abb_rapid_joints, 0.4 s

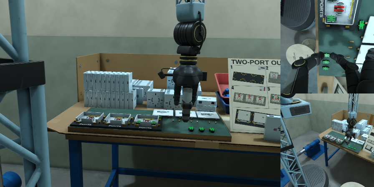R joints 15 70 -1 107 7 3 -44, 579 -157 80, -2 -1 -100, 93 36 -2, 16, tips 0 -21 176, 30 124 158, 0 18 178, -30 125 157. Torso joints 798. Base. Camera -258 -421 339, 86 46 -21, 47 -88 1
MoveAbsJ [15.3,70.3,-1.2,107.3,7.4,3.5,-44.1], vmax, fine, tool0;
g_MoveTo 16.3;
Set_thumb [0.0,-21.1,176.2];
Set_index [30.3,123.6,158.1];
Set_middle [0.0,18.4,178.4];
Set_ring [-30.3,124.8,156.8];
Set_torso [798.2];
Set_base [0.0,0.0,0.0];

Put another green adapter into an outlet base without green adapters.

MoveAbsJ [20.1,72.1,0.7,104.4,5.5,4.3,-46.0], vmax, fine, tool0;
g_MoveTo 16.1;
Set_thumb [0.0,-21.8,176.0];
Set_index [30.3,125.4,156.8];
Set_middle [0.0,18.3,178.4];
Set_ring [-30.3,125.0,157.2];
